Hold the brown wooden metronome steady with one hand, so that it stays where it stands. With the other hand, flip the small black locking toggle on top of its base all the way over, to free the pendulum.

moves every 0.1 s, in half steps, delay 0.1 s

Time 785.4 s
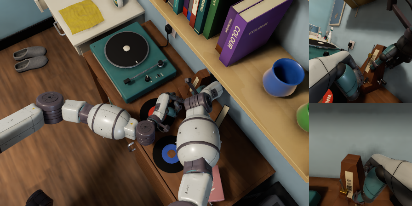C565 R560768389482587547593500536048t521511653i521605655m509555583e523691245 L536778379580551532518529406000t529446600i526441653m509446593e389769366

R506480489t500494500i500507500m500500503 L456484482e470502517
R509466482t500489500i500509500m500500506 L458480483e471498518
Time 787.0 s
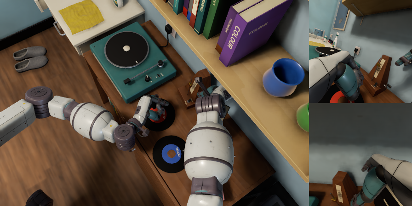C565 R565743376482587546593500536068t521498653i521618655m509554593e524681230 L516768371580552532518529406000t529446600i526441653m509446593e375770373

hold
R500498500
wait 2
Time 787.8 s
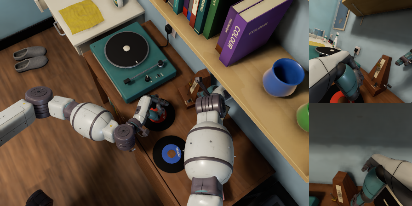C565 R565743376482587546593500536068t521498653i521618655m509554593e524681230 L516768371580552532518529406000t529446600i526441653m509446593e375770373

hold
hold
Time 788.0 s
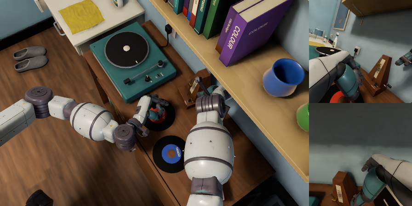C565 R565743376482587547593500536068t521498653i521618655m509554593e524681230 L516768371580552532518529406000t529446600i526441653m509446593e375770373

hold
hold
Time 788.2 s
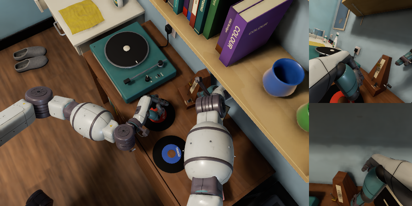C565 R565743376482587547593500536068t521498653i521618655m509554593e524681230 L516768371580552532518529406000t529446600i526441653m509446593e375770373

done
